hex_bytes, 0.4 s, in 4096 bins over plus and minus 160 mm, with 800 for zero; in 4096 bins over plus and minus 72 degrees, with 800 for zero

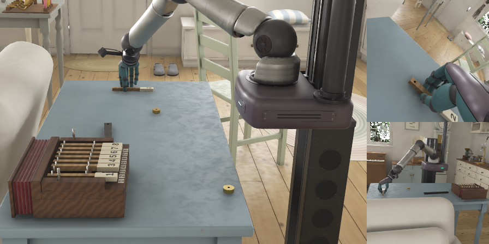R -208 636 1987, -1 100 7, -22 -7 97, 7, tips 16 36 124, 21 59 125, 4 57 125, -12 54 121, -28 55 109. Base. Camera 1431, 1 36 93, 100 -2 0

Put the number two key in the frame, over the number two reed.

82E78B5D3800800800FFF8008008007FF7F2804800800800800800800800800800800800800
